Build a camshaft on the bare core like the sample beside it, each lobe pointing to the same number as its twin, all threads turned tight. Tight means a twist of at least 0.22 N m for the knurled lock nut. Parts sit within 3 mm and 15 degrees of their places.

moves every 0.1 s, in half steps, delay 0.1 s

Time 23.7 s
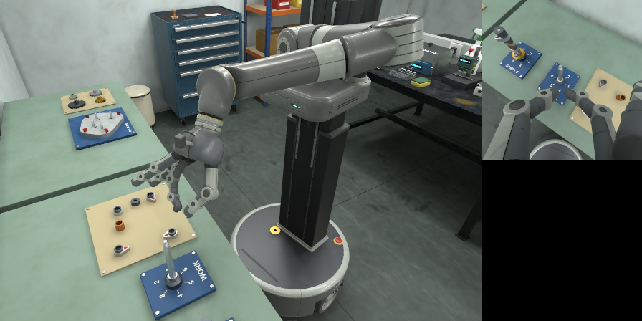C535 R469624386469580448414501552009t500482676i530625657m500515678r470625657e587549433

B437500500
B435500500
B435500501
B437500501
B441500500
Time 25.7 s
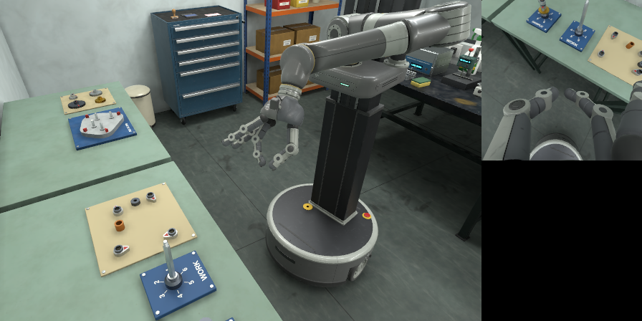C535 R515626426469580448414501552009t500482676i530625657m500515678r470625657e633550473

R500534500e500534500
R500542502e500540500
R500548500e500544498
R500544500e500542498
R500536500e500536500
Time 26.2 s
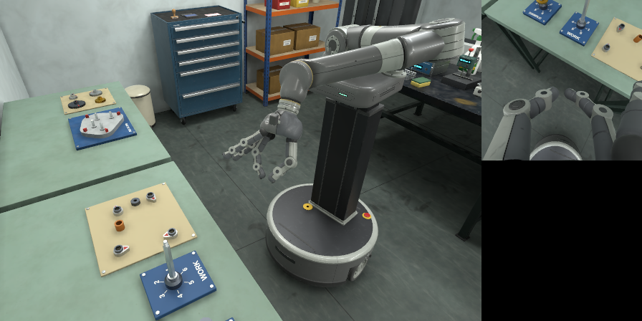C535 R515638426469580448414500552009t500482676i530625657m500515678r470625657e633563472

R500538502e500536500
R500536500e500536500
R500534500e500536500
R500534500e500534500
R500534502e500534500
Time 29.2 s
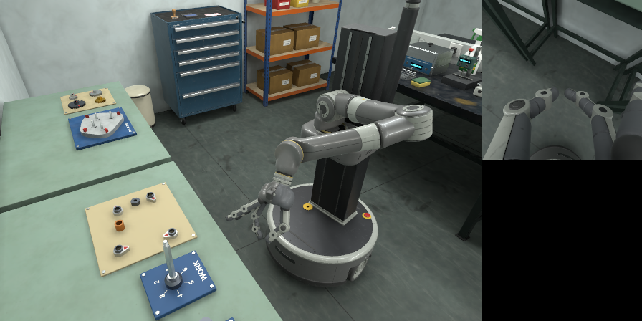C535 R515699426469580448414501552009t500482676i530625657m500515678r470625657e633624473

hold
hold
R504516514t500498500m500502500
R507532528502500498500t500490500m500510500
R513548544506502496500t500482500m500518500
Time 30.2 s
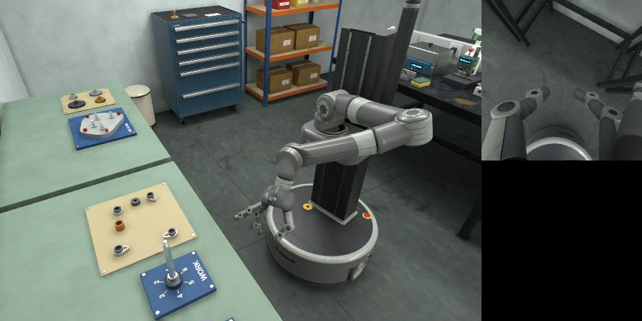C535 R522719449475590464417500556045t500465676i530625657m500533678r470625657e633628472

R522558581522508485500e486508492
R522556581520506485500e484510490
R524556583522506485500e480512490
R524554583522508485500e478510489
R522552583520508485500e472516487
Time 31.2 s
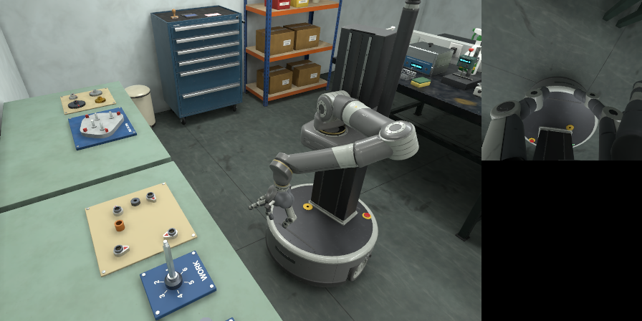C535 R536750495502600503426499567046t500464676i530625657m500533678r470625656e619637465

R526548585520506483500e460544485
R528548585520508483500
R530548585518508482500
R530548583518506482500
R532548585518506482500e454558495
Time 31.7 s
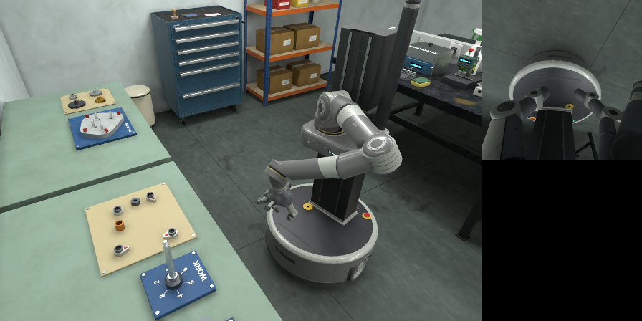C535 R545763519519596520430499572046t500464676i530625657m500533678r470625656e607649462

R532546585518508482500e454560497
R534544583518508482500e454560501
R536544583518506480500e454564505
R538544585518506480500
R538544585516508482500
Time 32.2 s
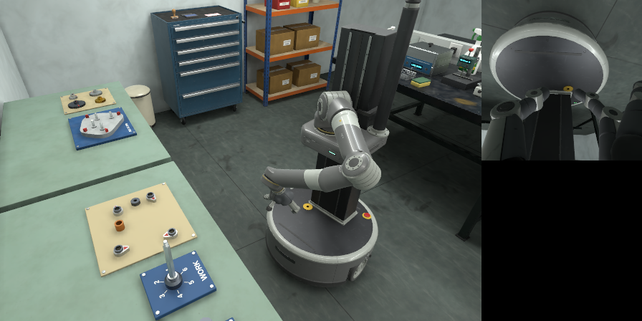C535 R554774540536587532435499576046t500464676i530625657m500533678r470625656e596663462

R542544583516508482500
R544544581516506482500e465574521
R546542581514506484500e457562523
R550538581512504486500e441542523
R556536577508502490500e437526520
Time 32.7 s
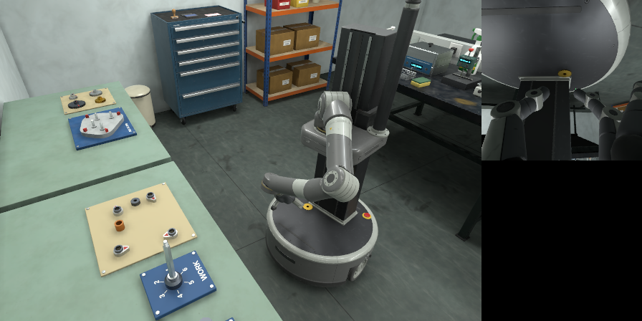C535 R569787566553573542440498580046t500464676i530625657m500533678r470625656e579683469

R560534574e441522521
R554528561e454518519
R547522547500500502500e462514517
R533512533e470506513
R520506518e478500507
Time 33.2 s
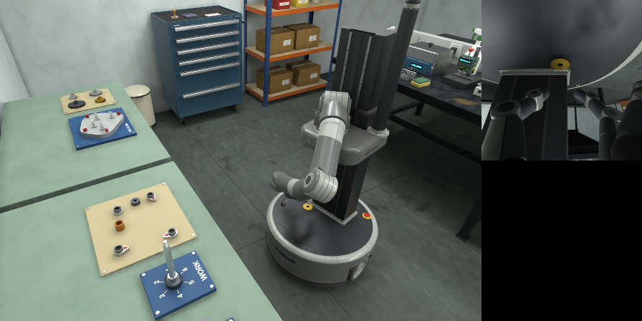C535 R583794581555572542441498580046t500464676i530625657m500533678r470625656e566688474

R510504508e490500504
R506502504
R504500502
hold
hold
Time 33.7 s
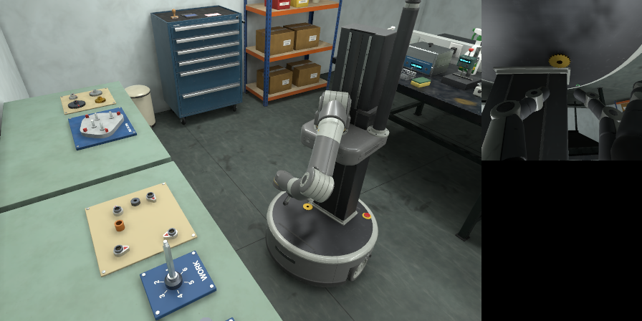C535 R584795582555572543440498580046t500464676i530625657m500533678r470625656e565688475

hold
Re490496502
Re476488503
Re464482507
Re460480509
R500506500e468488509
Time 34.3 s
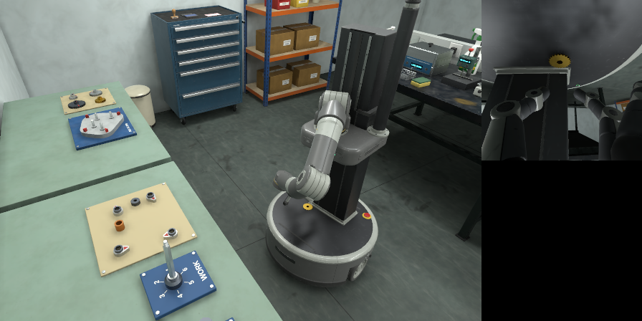C535 R584795582555572543440498580046t500464676i530625657m500533678r470625656e558684476

R504518500e486504508
R508532502e502522508
R512550502e508536512
R512560502e489534522
R508554502500498500500e471522525
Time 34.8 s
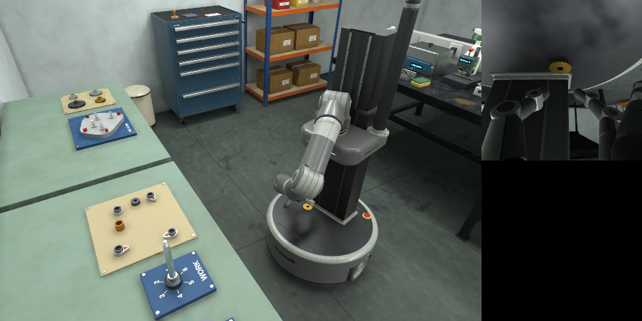C535 R586804583555572543440498580046t500464676i530625657m500533678r470625656e555690480

R504542500e467512523
R502528498e474506517
R500518500e484504512
R500510500
R500506500
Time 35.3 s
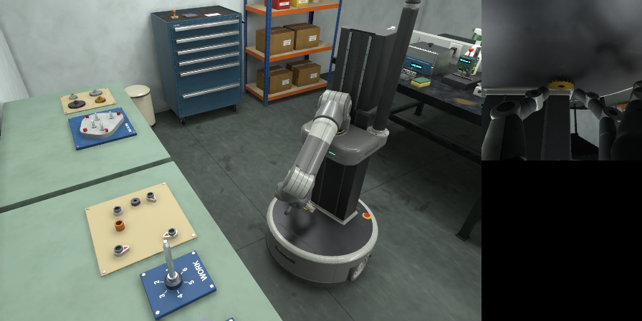C535 R587813583555572543440498580046t500464676i530625657m500533678r470625656e550693484

hold
hold
R500504502e490500506
R500506502t500504500m500495500e484500510
R500504500t500512500m500487500e488500508
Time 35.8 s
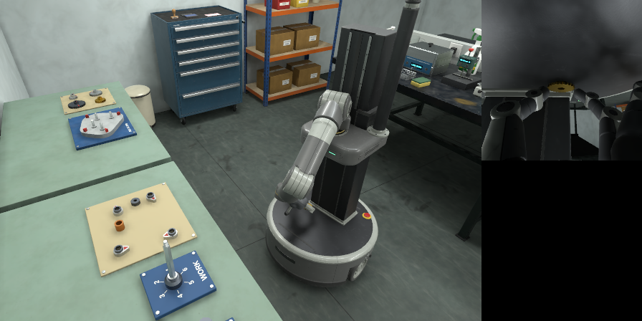C535 R587814583554572543440498580046t500464676i530625657m500533678r470625656e549693485

R500502500t500501500
Rt500502499m500497499r500500501
Rt500508498i500497503m500490497r500496503
R500502500t500510498i500494505m500490496r500494505
R500500500t500510498i500493506m500488496r500493506
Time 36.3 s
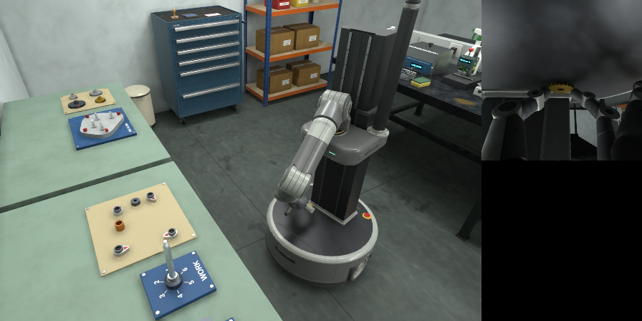C535 R587814583555572543440498580035t500469676i530624658m500527678r470623658e547693485

R500498498i500494505m500488496r500494505
R500494498t500507498i500493506m500487496r500492506
R500488500i500493505m500486496r500492506
R498484500t500506499i500493505m500489497r500492505
R496476496t500505499i500494504m500492497r500492505
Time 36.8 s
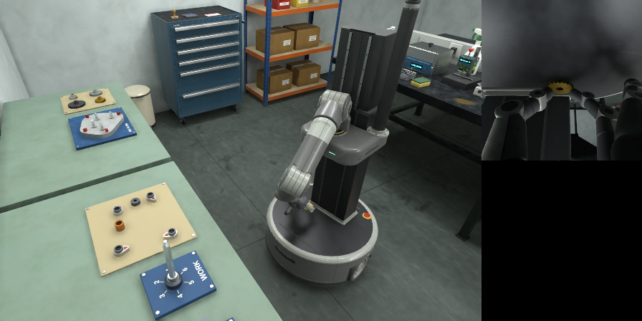C535 R587812583554572543440498580030t500472675i530613667m500525678r470612667e547691485

R494470494i500493505m500491497r500492505
R488468492t500507498i500493504m500489496r500492505
R482468488t500509497i500496502m500487495r500492505
R484476488t500510497i500499500m500485495r500493503
R488486492t500511496i500497502m500483494
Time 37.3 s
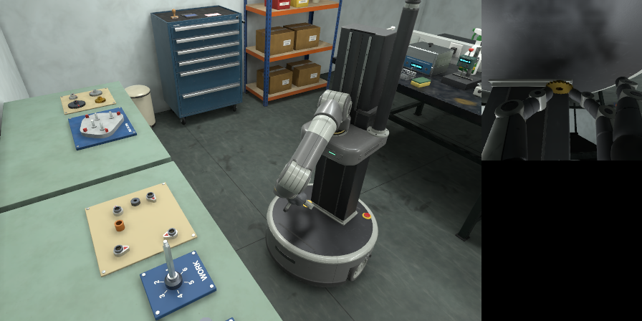C535 R584804581554572543440498580030t500471676i530604672m500524678r470600674e546683482

R494496496t500513496i500495503m500481493r500497501
R498500498i500495502r500498501
Ri500499500
Ri500499500
R498498500i500496501
R492496496
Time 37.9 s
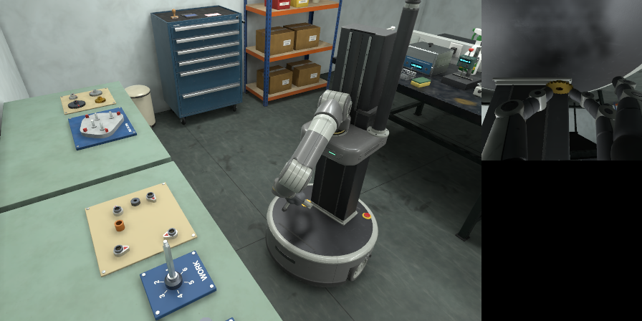C535 R583803580554572543440498580030t500471676i530599674m500524678r470595676e546682481

R486494490
R478492481
R471488475
R455480463
R443472451
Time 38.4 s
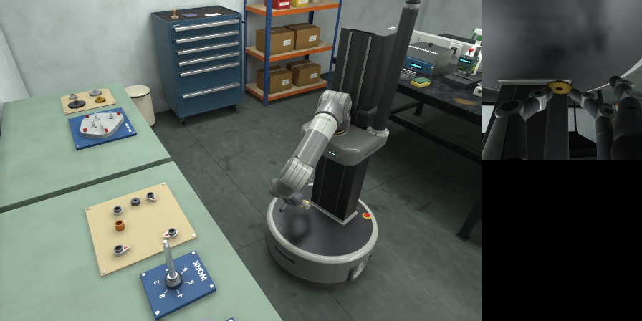C535 R577801575554572543440498580030t500471676i530595676m500524678r470595676e547677478

R435464442498498502500e519450476
R433460440494496506500e519442476
R434458438490494512500
R436454438486492518500
R437452440483490522500
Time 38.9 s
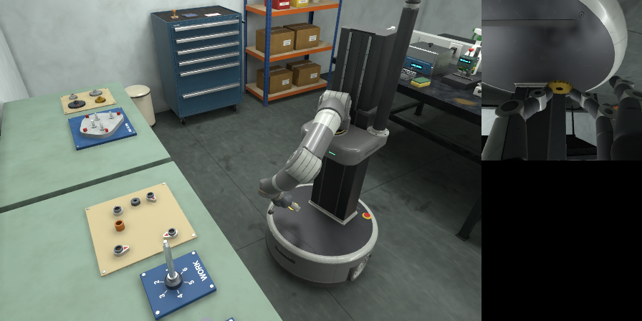C535 R559790559547578541437498578030t500471676i530595676m500524678r470595676e551657472

R439452440481490522500
R439450440481490522500
R439450440481488522500e516410502
R441450441479488521500e518414506
R441448441480490519500
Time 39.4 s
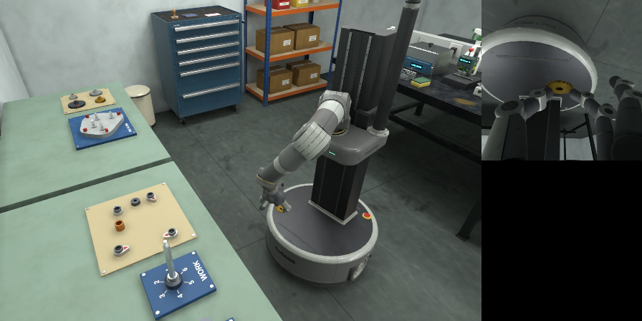C535 R541777542525592529430497571030t500471676i530595676m500524678r470595676e555631472

R441446443480490519500
R441446443478488519500
R443444443478488519500
R443444443478490519500
R443444443478490519500e513436526
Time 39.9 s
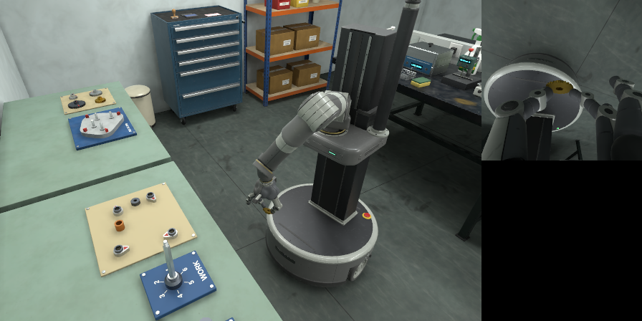C535 R524762525505599511423497564030t500471676i530595676m500524678r470595676e558608479

R445442445478488517500e515442526
R445442443476488517500
R445440445476490517500
R447438447476490517500
R449438447474488517500
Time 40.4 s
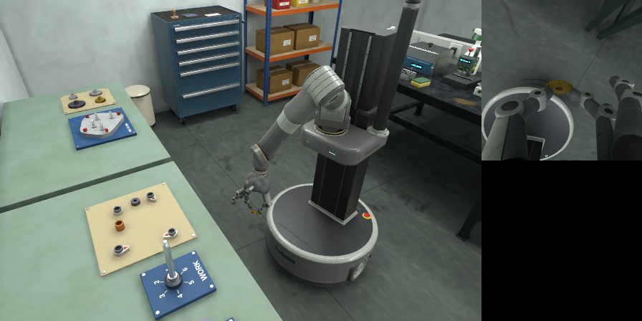C535 R508745510488599489417496556030t500471676i530595676m500524678r470595676e561593487

R449436449474488515500
R447434451474488515500
R449432451474490515500
R453428453474490515500
R455424457476488513500
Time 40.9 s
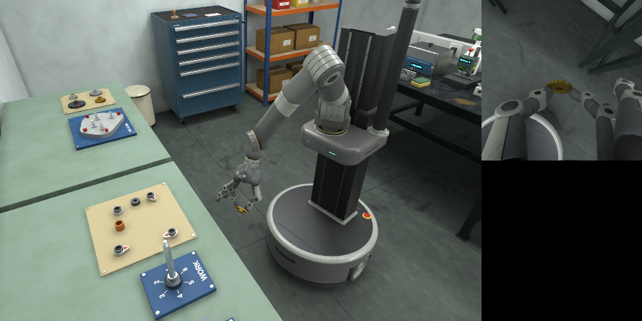C535 R494727495476590463412495547030t500471676i530595676m500524678r470595676e561582498

R459424461476490511500
R467432469482492510500
R477444479488494506500
R486460486
R492476494
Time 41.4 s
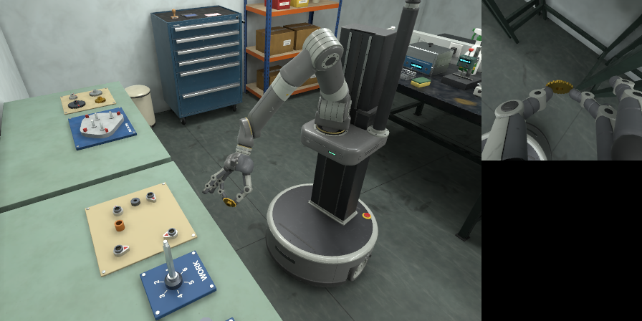C535 R485709486472580447409495541030t500471676i530595676m500524678r470595676e562574507

R496488496
R498492498
R500496498498500500500
hold
hold
